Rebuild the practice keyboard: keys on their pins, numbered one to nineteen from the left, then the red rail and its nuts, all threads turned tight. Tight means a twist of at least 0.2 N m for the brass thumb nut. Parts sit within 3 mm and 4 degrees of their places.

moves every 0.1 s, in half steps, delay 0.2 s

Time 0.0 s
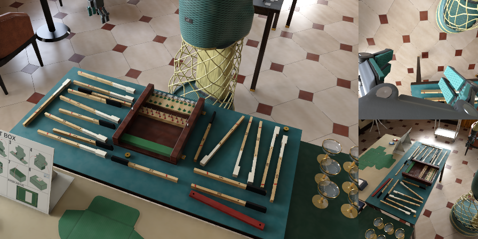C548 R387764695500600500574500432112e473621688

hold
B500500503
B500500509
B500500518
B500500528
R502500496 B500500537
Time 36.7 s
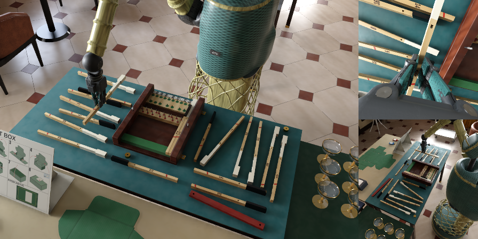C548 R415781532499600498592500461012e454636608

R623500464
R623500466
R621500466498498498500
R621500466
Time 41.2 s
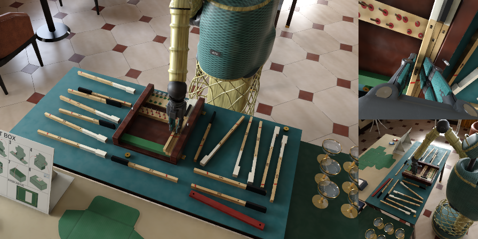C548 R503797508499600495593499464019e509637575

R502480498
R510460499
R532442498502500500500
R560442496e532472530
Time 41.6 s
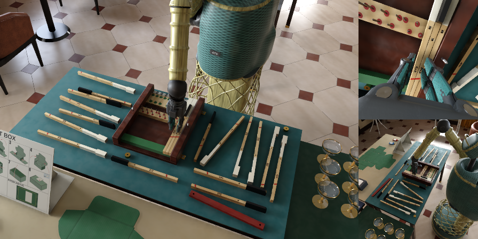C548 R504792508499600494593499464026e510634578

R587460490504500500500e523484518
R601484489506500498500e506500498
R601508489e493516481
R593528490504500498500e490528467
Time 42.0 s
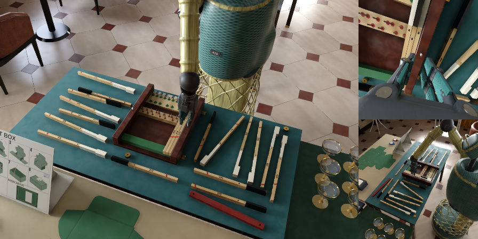C548 R521783506499600497593500464026e515631581

R573548493e489540455
R550564495502498498500e489548451
R526566498e485546455
R510554499e480538465
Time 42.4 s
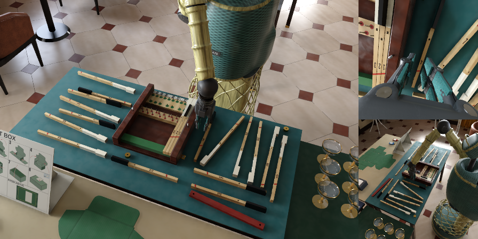C548 R538793505500600500593500464026e514639573

R504528500e485522481
Re494508496
R500500500
R500500500
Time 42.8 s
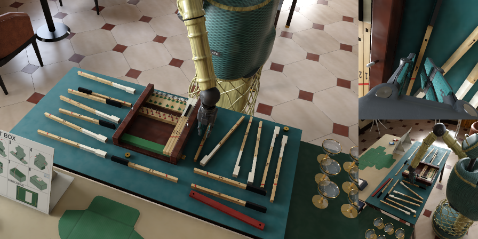C548 R539800505500600500593500464026e512644568

hold
hold
R497516492500502502500
R495534482
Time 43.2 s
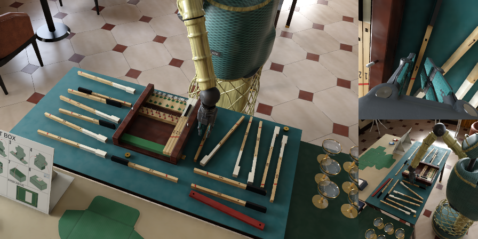C548 R539800505500600500593500464026e511644568

R497542484
R499536492
R500520500
hold
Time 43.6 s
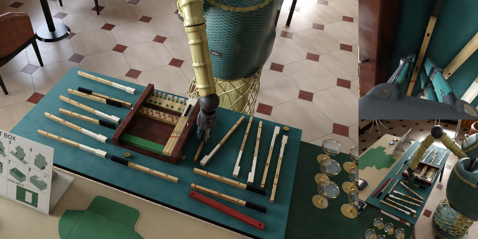C548 R538807502500600500593500463026e513648564

R500500500
R500500500500500500474
R500500500
hold
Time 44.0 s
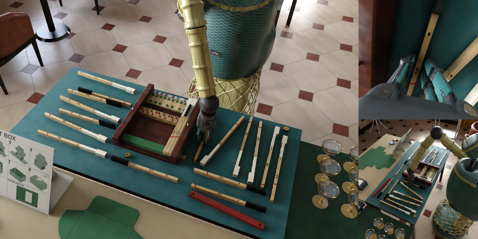C548 R538809502500600500593500464022e514650562

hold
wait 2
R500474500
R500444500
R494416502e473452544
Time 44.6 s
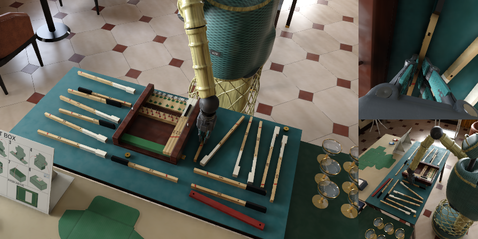C548 R538809502500600500593500464012e514650562

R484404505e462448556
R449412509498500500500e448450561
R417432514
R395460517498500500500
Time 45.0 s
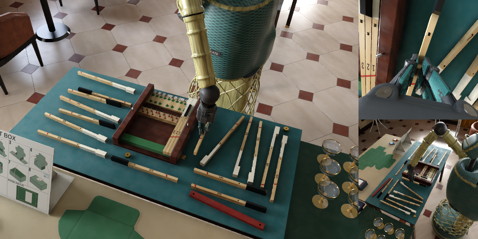C548 R537793502499600499593500464012e509641571

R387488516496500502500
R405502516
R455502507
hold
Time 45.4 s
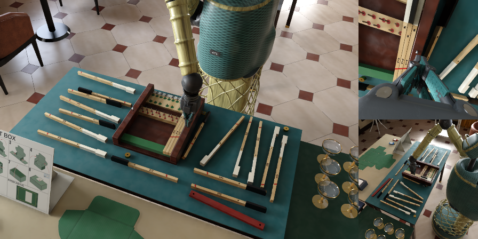C548 R513784505499600496593499464000e492634583

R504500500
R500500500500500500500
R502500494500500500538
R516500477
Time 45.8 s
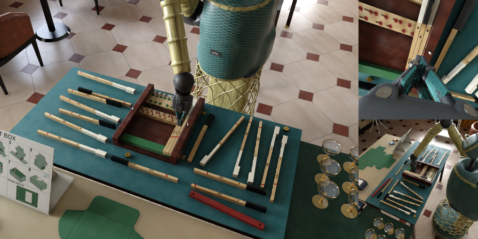C548 R510784506499600496593500464000e491634583

R531500458502502498500
R547502435504502498500
R553508421504502500500
R553532423504502500500
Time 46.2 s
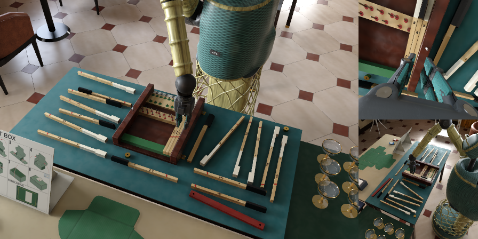C548 R514784499500600497593499463038e494638578

R544554437502502498500e522560437
R527570462e512556447
R511570483e509546459
R504556496e506534472
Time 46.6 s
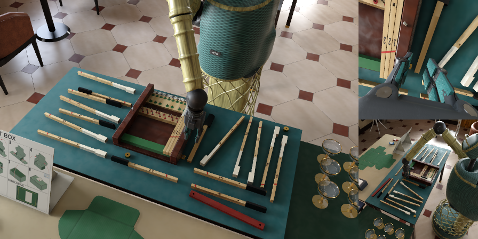C548 R524790486500600501592501462038e500647567

R500542500e505524482
R500536500e505520484
R500534500e503518484
R500532500e503518486
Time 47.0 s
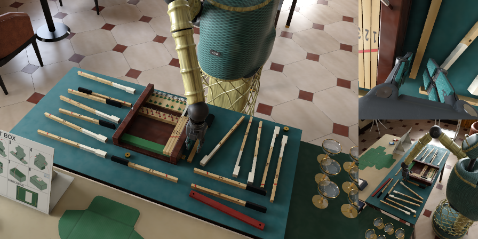C548 R525804483500600500592500461038e502657559

R500528502e503518488
R500516502e502510494
Re502502498
hold
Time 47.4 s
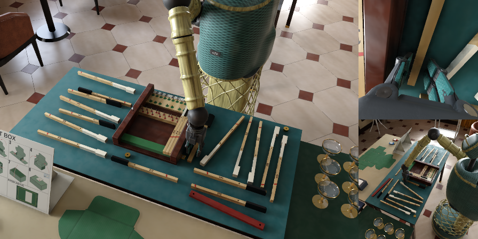C548 R525810483500600500592500462038e502660557

R500500500500500500462
hold
hold
hold
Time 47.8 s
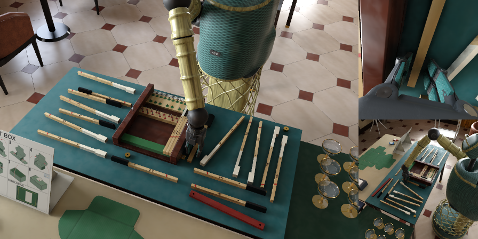C548 R525811483500600500592500461033e502660557

hold
hold
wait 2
R500474500
R500448500
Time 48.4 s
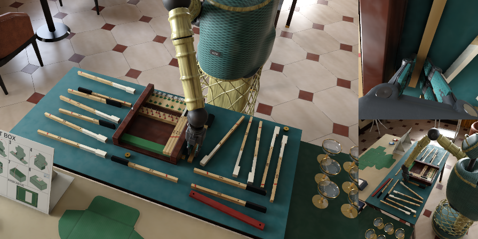C548 R525811483500600500592500462020e502660557

R500426502
R500418502e490456535
R502414500e487456537
R498416498500502498500e481460539
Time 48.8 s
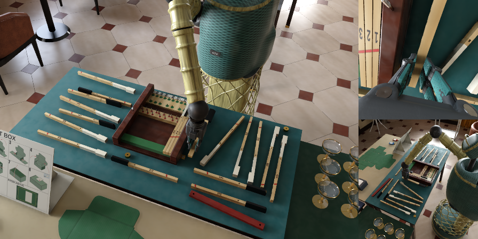C548 R525797484500600500592500462020e501651563

R488428493497502488500
R477444484492502477500
R464472475486504467500
R460496473483506461500
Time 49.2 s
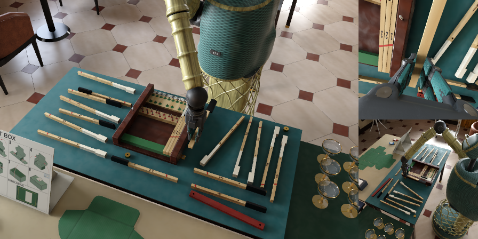C548 R523781482508600496591491460020e491645572

R458508471481506459500
R458508471479504458500
R458508471479506456500
R458508471479506458500
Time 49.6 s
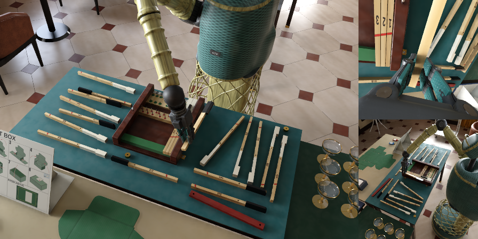C548 R514780475536592482583460460020e459658578

R458508471479506458500
R460506471479506458500e370642549
R458506471477506458500e382656550
R456506471477506458500
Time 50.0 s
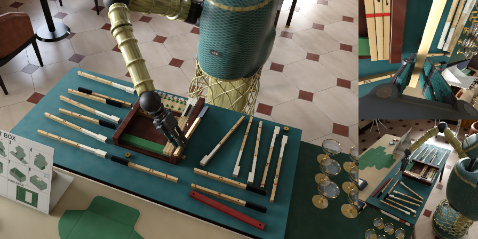C548 R506781470557576470567435464020e438675584

R456506471477506458500
R458506473475506460500e443644538
R460508473475506460500e460642531
R464508473477506462500e470642530
